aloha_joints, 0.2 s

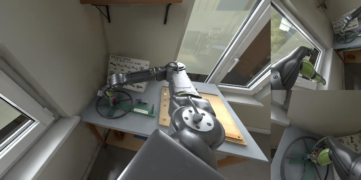R joints 81 63 -91 113 51 -60 57, 507 -264 145, 2 -2 -100, 100 7 2, 15, tips 15 31 125, 24 60 126, 7 63 125, -10 43 56, -22 42 51. L joints 115 84 -30 130 -54 102 -142, 206 271 499, 24 -11 -97, -87 43 -26, 96, tips 15 12 123, 21 -106 124, 4 -106 125, -13 -107 122, -28 -104 102. Torso joints 401. Base. Head -48 42. Camera 77 -62 617, 50 -55 -67, -74 -67 0
[1.999, 1.473, -0.519, 2.270, -0.941, 1.784, -2.485, 1.00, 0.015, 0.012, 0.123, 0.021, -0.106, 0.124, 0.004, -0.106, 0.125, -0.013, -0.107, 0.122, -0.028, -0.104, 0.102, 1.419, 1.106, -1.591, 1.975, 0.887, -1.041, 0.989, 0.16, 0.015, 0.031, 0.125, 0.024, 0.060, 0.126, 0.007, 0.063, 0.125, -0.010, 0.043, 0.056, -0.022, 0.042, 0.051, 0.401, 0.000, 0.000, 0.000, -0.836, 0.734]

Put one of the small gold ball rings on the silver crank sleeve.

[1.994, 1.484, -0.520, 2.277, -0.938, 1.775, -2.491, 1.00, 0.015, 0.012, 0.123, 0.021, -0.106, 0.124, 0.004, -0.106, 0.125, -0.013, -0.107, 0.122, -0.028, -0.104, 0.102, 1.421, 1.105, -1.607, 1.977, 0.876, -1.032, 1.001, 0.01, 0.016, 0.041, 0.122, 0.023, 0.055, 0.124, 0.006, 0.058, 0.124, -0.010, 0.043, 0.056, -0.021, 0.042, 0.051, 0.404, 0.000, 0.000, 0.000, -0.836, 0.734]
